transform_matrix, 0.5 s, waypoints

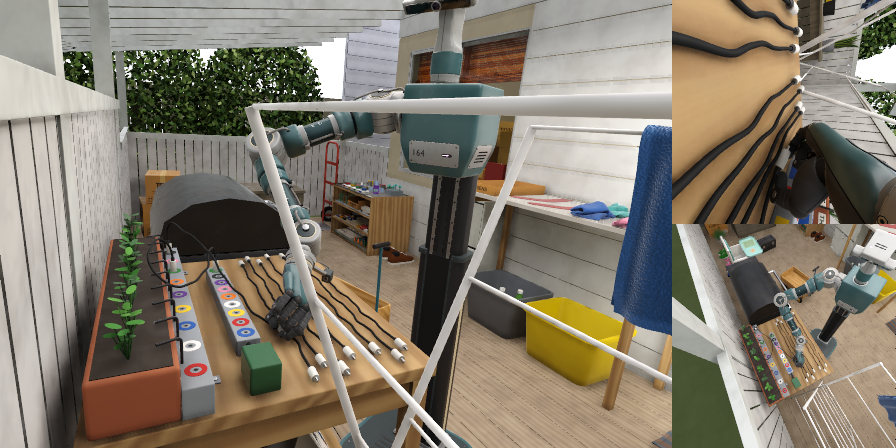R 553 -56 5, 67 -19 -71, 27 96 0, 10, tips 17 29 106, 18 65 108, 6 43 74, -10 40 66, -21 39 60. Base. Camera 1053 484 421, -76 -61 -25, -64 77 6
matrix: -0.687 0.272 0.674 0.553 0.191 0.962 -0.193 -0.056 -0.701 -0.003 -0.713 0.005; gripper: 0.010; thumb: 0.017 0.029 0.106; index: 0.018 0.065 0.108; middle: 0.006 0.043 0.074; ring: -0.010 0.040 0.066; little: -0.021 0.039 0.060
base: 0.000 0.000 0.000

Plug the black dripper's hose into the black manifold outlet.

matrix: -0.697 0.350 0.626 0.552 0.303 0.935 -0.185 -0.057 -0.650 0.060 -0.758 0.019; thumb: 0.018 0.029 0.106; index: 0.018 0.065 0.107; middle: 0.006 0.044 0.075; little: -0.021 0.039 0.059
